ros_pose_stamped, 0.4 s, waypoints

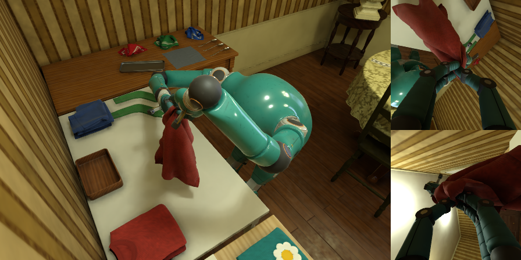R 492 26 369, 24 91 33, -8 35 -93, 0, tips 0 -8 146, 12 5 147, -12 5 148. L 500 106 460, -9 -68 -73, 50 -66 56, 0, tips 0 6 145, 12 -1 146, -12 -5 147. Base. Camera 764 636 958, -36 -61 -71, -86 51 -1
right_pose: {position: {x: 0.4916, y: 0.0261, z: 0.3686}, orientation: {x: -0.567, y: 0.122, z: -0.037, w: 0.814}}
right_gripper: {position: 0.0000}
right_thumb: {thumb_x: 0.0000, thumb_y: -0.0080, thumb_z: 0.1462}
right_index: {index_x: 0.0115, index_y: 0.0053, index_z: 0.1471}
right_middle: {middle_x: -0.0115, middle_y: 0.0055, middle_z: 0.1478}
left_pose: {position: {x: 0.4997, y: 0.1058, z: 0.4595}, orientation: {x: 0.901, y: 0.229, z: -0.134, w: 0.342}}
left_gripper: {position: 0.0000}
left_thumb: {thumb_x: 0.0000, thumb_y: 0.0061, thumb_z: 0.1446}
left_index: {index_x: 0.0115, index_y: -0.0010, index_z: 0.1455}
left_middle: {middle_x: -0.0115, middle_y: -0.0050, middle_z: 0.1474}
base: {forward: 0.0000, left: 0.0000, turn_left: 0.000}

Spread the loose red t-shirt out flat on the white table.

right_pose: {position: {x: 0.4915, y: 0.0096, z: 0.3832}, orientation: {x: -0.568, y: 0.250, z: 0.037, w: 0.783}}
right_thumb: {thumb_x: 0.0000, thumb_y: 0.0241, thumb_z: 0.1256}
right_index: {index_x: 0.0115, index_y: -0.0185, index_z: 0.1333}
right_middle: {middle_x: -0.0115, middle_y: -0.0204, middle_z: 0.1330}
left_pose: {position: {x: 0.4993, y: 0.1103, z: 0.4520}, orientation: {x: 0.889, y: 0.272, z: -0.117, w: 0.349}}
left_thumb: {thumb_x: 0.0000, thumb_y: -0.0217, thumb_z: 0.1262}
left_index: {index_x: 0.0115, index_y: 0.0191, index_z: 0.1329}
left_middle: {middle_x: -0.0115, middle_y: 0.0208, middle_z: 0.1322}
base: {forward: -0.0001, left: -0.0001, turn_left: 0.000}
